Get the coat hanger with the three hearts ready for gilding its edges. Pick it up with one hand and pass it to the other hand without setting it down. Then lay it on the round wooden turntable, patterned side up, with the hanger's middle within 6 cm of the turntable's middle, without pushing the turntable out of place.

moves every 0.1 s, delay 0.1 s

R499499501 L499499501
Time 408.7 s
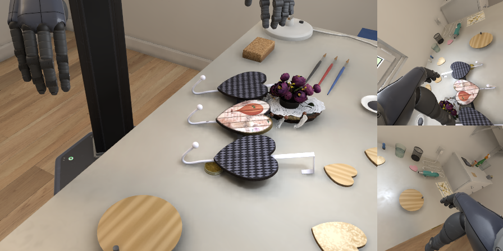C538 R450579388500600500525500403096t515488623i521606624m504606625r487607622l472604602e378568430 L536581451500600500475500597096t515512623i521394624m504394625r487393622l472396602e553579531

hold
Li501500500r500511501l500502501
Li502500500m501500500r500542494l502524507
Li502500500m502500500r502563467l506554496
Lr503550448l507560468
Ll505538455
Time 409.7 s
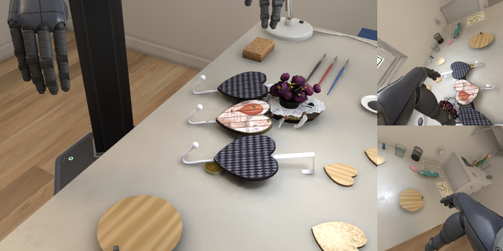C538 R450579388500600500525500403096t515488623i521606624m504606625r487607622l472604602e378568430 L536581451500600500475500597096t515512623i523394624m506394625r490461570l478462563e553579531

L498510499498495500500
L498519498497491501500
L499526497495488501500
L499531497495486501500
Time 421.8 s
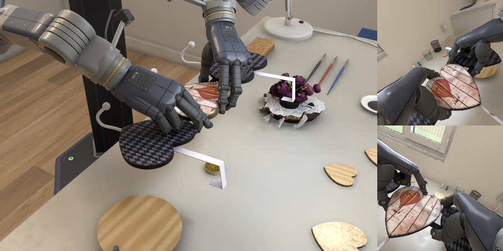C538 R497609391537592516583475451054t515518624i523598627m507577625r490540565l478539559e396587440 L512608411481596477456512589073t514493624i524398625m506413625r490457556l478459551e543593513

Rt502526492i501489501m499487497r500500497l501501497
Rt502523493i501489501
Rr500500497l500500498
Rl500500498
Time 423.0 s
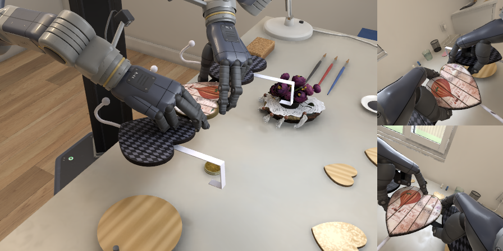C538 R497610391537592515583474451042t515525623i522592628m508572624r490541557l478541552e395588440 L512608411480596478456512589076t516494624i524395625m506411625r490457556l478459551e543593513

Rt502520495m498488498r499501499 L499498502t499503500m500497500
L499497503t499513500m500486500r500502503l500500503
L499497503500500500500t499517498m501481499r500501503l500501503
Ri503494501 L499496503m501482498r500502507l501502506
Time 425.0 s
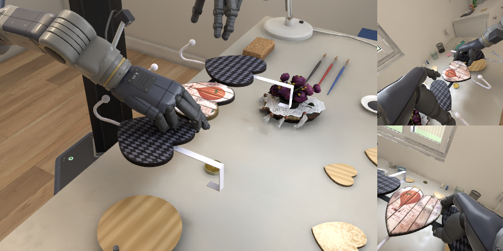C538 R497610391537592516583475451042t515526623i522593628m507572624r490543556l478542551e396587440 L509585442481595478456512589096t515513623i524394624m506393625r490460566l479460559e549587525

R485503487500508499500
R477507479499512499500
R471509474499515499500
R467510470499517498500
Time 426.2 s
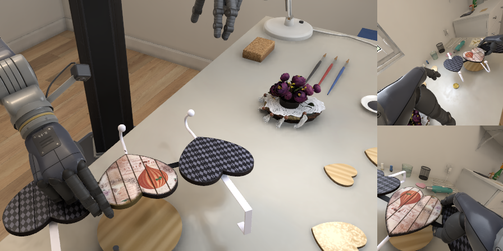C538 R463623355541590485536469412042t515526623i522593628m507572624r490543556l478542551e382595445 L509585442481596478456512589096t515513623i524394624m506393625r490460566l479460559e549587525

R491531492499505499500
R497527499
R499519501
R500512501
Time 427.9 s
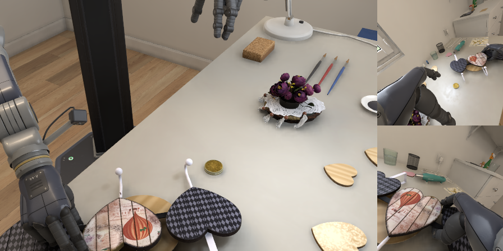C538 R457640349540590480527468409051t515521623i522596627m507577625r490543556l478542551e385598447 L509585442481596478456512589096t515513623i524394624m506393625r490460566l479460559e549587525

Rt501474500i502512496m499519500r500498506l501498505
R499498501t500488499i501507498m500507500l501500503
R499498502t500499500l500500503
R499497502r500500502l500500502
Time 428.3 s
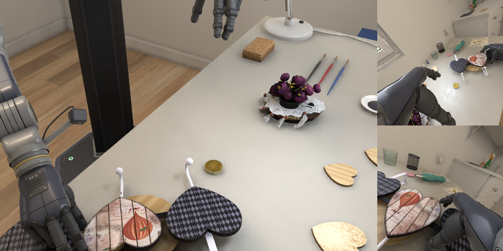C538 R457640349540590480527468409096t515491624i524604625m506601625r490540562l478540556e385598447 L509585442481595478456512589096t515513623i524394624m506393625r490460566l479460559e549587525

R499497501r500500502
R499496501r500500502l501500501
R499495502r500500502l501500501
R499488503i500499500
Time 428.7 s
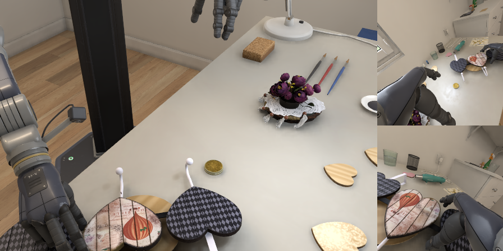C538 R457639349540590480527468409095t515493624i524606624m506601625r490540564l478540558e384598447 L509585442481595478456512589096t515513623i524394624m506393625r490460566l479460559e549587525

R499479504i500497501l500499501
R497469507i500496501
R494462512i500496501e488501501
R488461520e483505506
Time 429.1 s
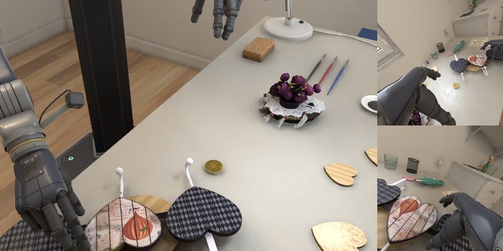C538 R457630351540590480527468409094t515493624i524603625m506601625r490540566l478539559e382598448 L509585442481596478456512589096t515513623i524394624m506393625r490460566l479460559e549587525

R482465527e481510512
R479469531
R480473530
R484480524
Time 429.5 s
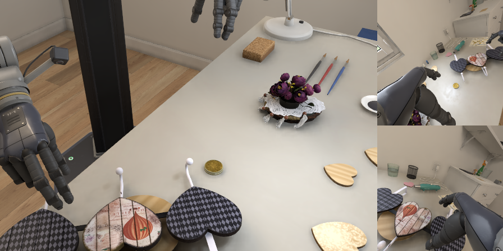C538 R450615361540589480527467409092t515493624i524600626m506601625r490540566l478539559e374602453 L509585442481595478456512589096t515513623i524394624m506393625r490460566l479460559e549587525

R489486518
R494493510
L499500501
hold
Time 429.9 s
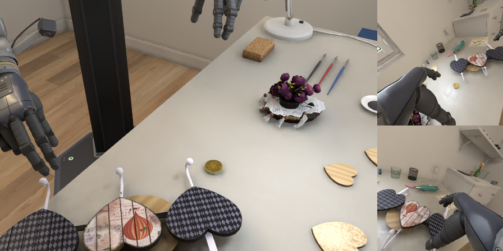C538 R445608369540589480527468409092t515493624i524600626m506601625r490540566l478539559e371605457 L509585442481596478456512589096t515513623i524394624m506393625r490460566l479460559e549587525

hold
hold
hold
R500499501
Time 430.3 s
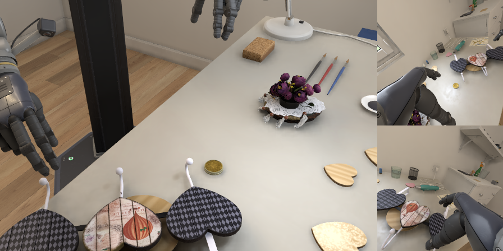C538 R445609369540590480527468409092t515493624i524600626m506601625r490540566l478539559e371605457 L509585442481596478456512589096t515513623i524394624m506393625r490460566l479460559e549587525

hold
hold
hold
hold
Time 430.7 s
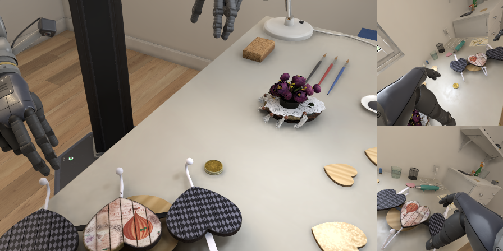C538 R445608369540590480527468409092t515493624i524600626m506601625r490540566l478539559e371605457 L509585442481596478456512589096t515513623i524394624m506393625r490460566l479460559e549587525

done
